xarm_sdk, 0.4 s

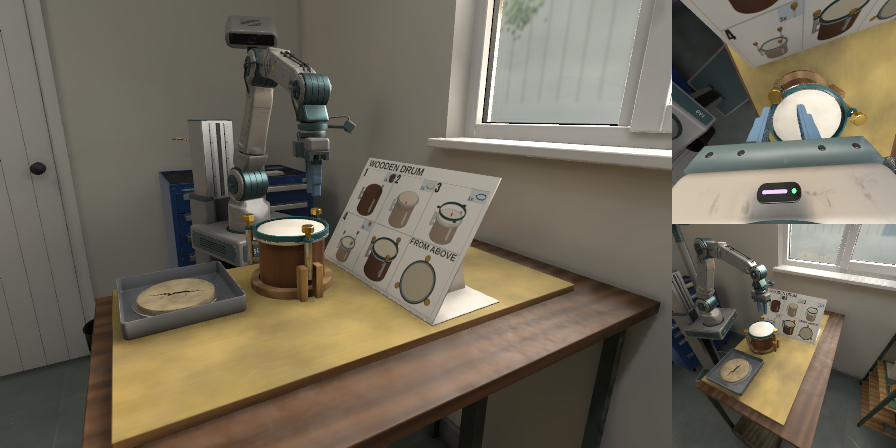R 521 -145 1085, 1 0 -100, 86 -51 1, 36. Base. Camera 1157 -791 1252, -63 72 -27, 75 66 0
arm.set_servo_cartesian([521.0, -145.3, 1085.3, 179.6, -0.1, 59.5])
arm.set_gripper_position(281)
base.move(0.0, 0.0, 0.0)

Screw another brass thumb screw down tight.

arm.set_servo_cartesian([541.3, -168.8, 1104.2, 180.0, 0.0, 105.8])
